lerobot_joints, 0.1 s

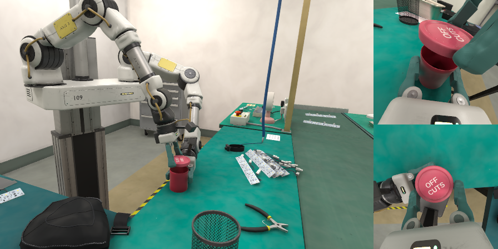R joints -25 55 3 94 -5 15 1, 494 44 105, 24 13 -96, 50 -87 1, 67. L joints 45 103 39 83 63 39 10, 503 57 38, 49 -84 -23, -87 -50 0, 59. Torso joints 806. Camera 981 -436 403, -65 71 -26, 73 68 4
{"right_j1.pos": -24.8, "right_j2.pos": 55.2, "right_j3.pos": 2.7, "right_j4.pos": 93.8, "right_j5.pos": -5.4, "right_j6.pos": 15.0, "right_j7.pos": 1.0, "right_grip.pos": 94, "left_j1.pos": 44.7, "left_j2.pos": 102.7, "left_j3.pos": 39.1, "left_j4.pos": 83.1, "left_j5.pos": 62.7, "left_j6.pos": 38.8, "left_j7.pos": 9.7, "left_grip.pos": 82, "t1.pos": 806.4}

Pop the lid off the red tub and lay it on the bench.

{"right_j1.pos": -23.1, "right_j2.pos": 55.4, "right_j3.pos": 3.3, "right_j4.pos": 93.3, "right_j5.pos": -5.7, "right_j6.pos": 15.3, "right_j7.pos": -0.1, "right_grip.pos": 80, "left_j1.pos": 44.7, "left_j2.pos": 102.8, "left_j3.pos": 39.1, "left_j4.pos": 83.0, "left_j5.pos": 62.7, "left_j6.pos": 38.8, "left_j7.pos": 9.7, "left_grip.pos": 72, "t1.pos": 806.3}
